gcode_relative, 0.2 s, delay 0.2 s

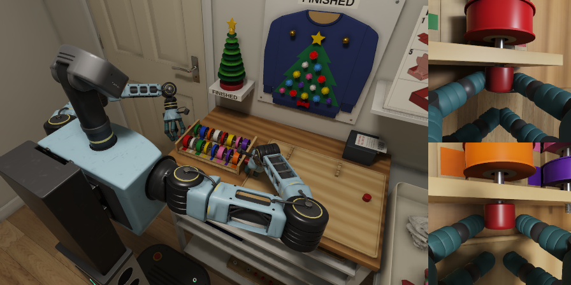R 470 -255 37, 45 38 -81, 87 3 49, 25, tips 19 -20 130, 19 21 130, -19 11 128, -19 -12 128. L 453 125 38, -44 -39 -81, -87 -3 48, 16, tips 18 16 129, 19 -17 131, -19 -5 130, -19 5 130. Base. Camera -219 -510 802, 63 40 -66, 51 -86 -4

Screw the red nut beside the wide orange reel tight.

T1 G91 G1 X-0.6 Y0.3 Z0.3 A0.2 B-2.4 C0.1 S6.8
T1 M100 (thumb) 0.0 7.7 -3.4
T1 M100 (index) 0.0 -14.0 -6.4
T1 M100 (middle) 0.0 -12.3 -6.1
T1 M100 (ring) 0.0 12.0 -6.2
T2 G91 G1 X-0.1 Y0.3 Z0.4 A-0.4 B2.6 C0.1 S1.9
